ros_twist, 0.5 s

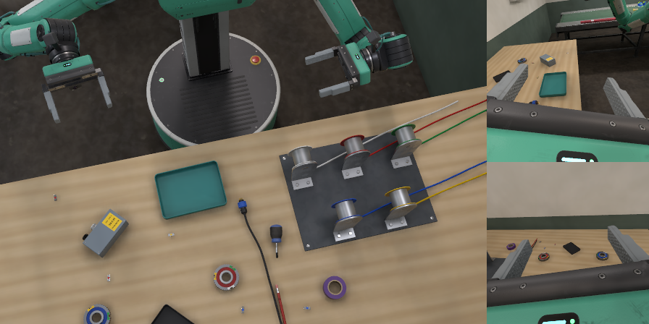R 488 -390 399, 99 13 -7, 14 -99 9, 110. L 496 182 328, 2 -99 -14, -96 2 -28, 110. Base. Camera 1112 -187 1519, -34 10 -93, 25 97 2

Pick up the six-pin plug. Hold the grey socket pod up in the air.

right_twist: {linear: {x: 0.015, y: 0.007, z: -0.022}, angular: {x: 0.04, y: 0.04, z: 0.12}}
right_gripper: {position: 0.092}
left_twist: {linear: {x: 0.013, y: -0.019, z: -0.011}, angular: {x: 0.02, y: 0.03, z: 0.05}}
left_gripper: {position: 0.074}
cmd_vel: {linear: {x: 0.000, y: 0.000}, angular: {z: 0.000}}
